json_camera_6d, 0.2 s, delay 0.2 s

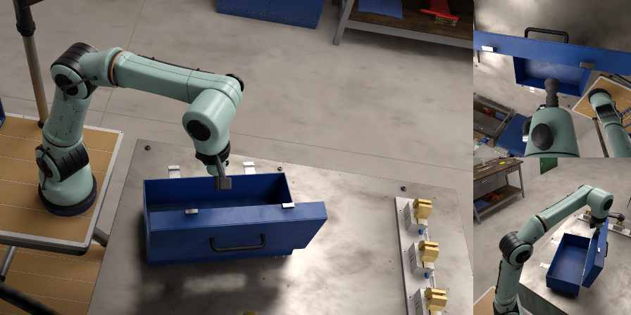R -37 62 1169, 8 69 72, -87 40 -29, 40. Camera 1326, 13 -63 -77
{"arm": {"position": [-0.037, 0.062, 1.169], "rotation": [0.485, 0.600, -0.637, -0.871, 0.398, -0.288], "gripper": 0.040}}

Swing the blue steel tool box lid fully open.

{"arm": {"position": [-0.040, 0.060, 1.169], "rotation": [0.487, 0.589, -0.645, -0.869, 0.402, -0.288], "gripper": 0.040}}
